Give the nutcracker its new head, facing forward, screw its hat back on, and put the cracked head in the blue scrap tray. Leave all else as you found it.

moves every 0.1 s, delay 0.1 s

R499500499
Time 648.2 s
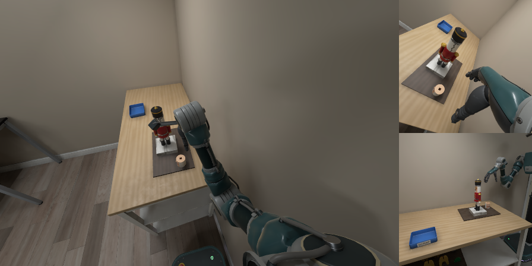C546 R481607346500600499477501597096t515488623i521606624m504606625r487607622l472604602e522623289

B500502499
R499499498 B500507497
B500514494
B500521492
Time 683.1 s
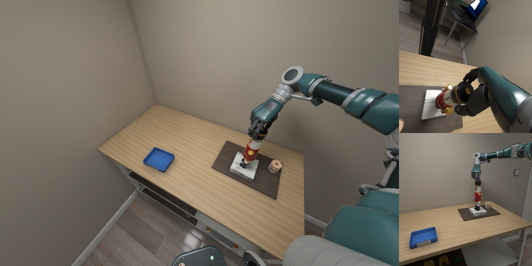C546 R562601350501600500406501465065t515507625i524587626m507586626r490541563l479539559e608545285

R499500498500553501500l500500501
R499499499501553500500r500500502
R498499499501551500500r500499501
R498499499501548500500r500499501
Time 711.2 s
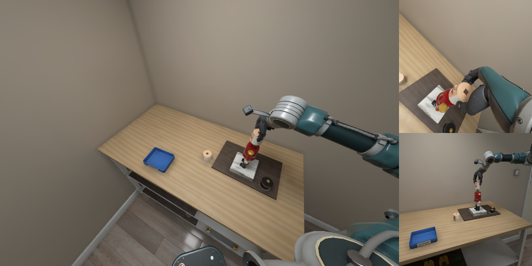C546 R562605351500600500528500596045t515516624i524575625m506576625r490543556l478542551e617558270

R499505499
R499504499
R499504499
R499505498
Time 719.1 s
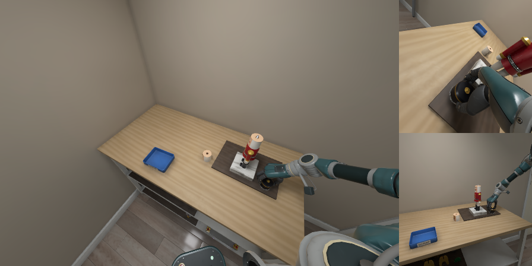C546 R583664324500600500404500529047t515514624i524577625m506576625r490540562l479539556e618557263

R498456500500494500500t502528493i498484497r500500497l501501498
R497446502500488500500t502527495m499487497r500500497l500500498
R497442505500479500500t502524496i499487498m499488497l500500498
R498443506500471500500t502521496i499488498m500490497r500501497l500500498
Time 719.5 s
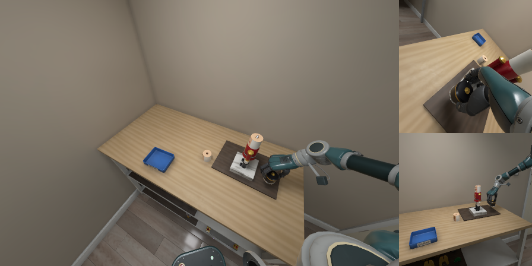C546 R583646325500600500401500517047t515514624i524577625m506576625r490540559l479540554e620554257

R498445506500465500500t502518497i499490498m500492498l500501498
R498448506499462500500t501516498i499491499m500493499
R497451506499460500500r500501499l500501499
R496453507500460500500t501519498i498490499m500492498l500501499
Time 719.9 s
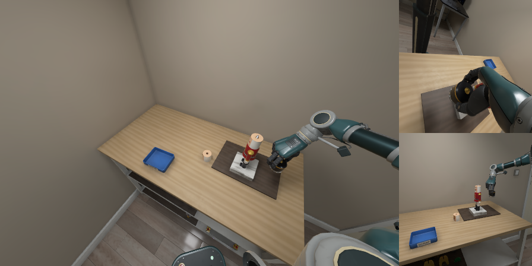C546 R582623328500600501406500466048t515513624i524577625m506576625r490541557l479541552e619554261

R495457507500461500500t501520497r499501499
R494463507499464499500r499501499e488500534
R493471507499470499500t501519497r499502499e488498530
R492478507499475500500
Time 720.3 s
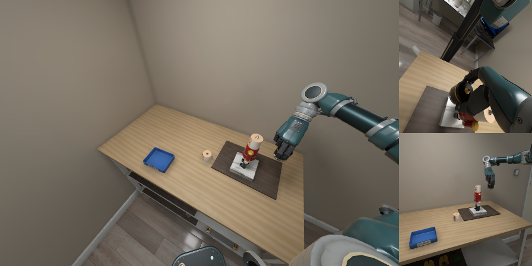C546 R581607331500600501437501422048t515513624i524577626m506576625r490542556l478541551e615557273

R491483506499478500500
R491486506500482500500
R492488506500484500500e490479515
R493489505500485500500e489468515
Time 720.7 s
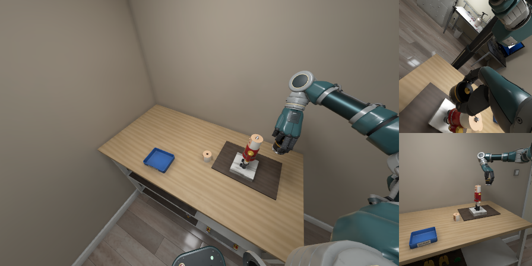C546 R578600334500600500463500407048t515513624i524577626m506576625r489543556l478541551e611554282

R490487508500483500500e486466516
R486484512500478500500e480464521
R481484516500475500500e475468525
R477487520500476499500e470473528
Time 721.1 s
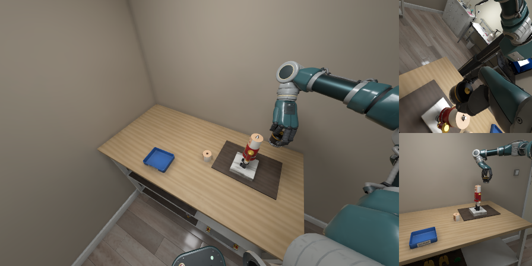C546 R572593340500600500496500400048t515513624i524577626m506576625r489543556l478541551e602536292

R476491521500479499500e470481527
R478495519500484500500e473488523
R483503514500488500500
R489512509501493500500
